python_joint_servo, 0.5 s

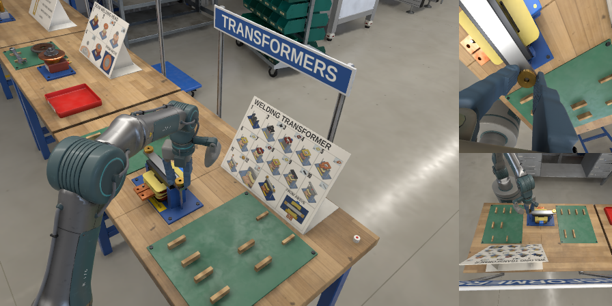R joints -33 26 86 0 68 169, 513 317 130, 0 0 -100, 70 -72 0, 31. Torso joints 35. Base. Camera 114 -413 929, 48 61 -63, 81 -59 4
arm.servo_j([-0.581, 0.448, 1.506, -0.001, 1.184, 2.952])
arm.gripper.move(0.031)
torso.move(0.035)
base.move(0.000, 0.000, 0.000)

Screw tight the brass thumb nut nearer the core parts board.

arm.servo_j([-0.581, 0.462, 1.482, -0.003, 1.201, 2.707])
arm.gripper.move(0.046)
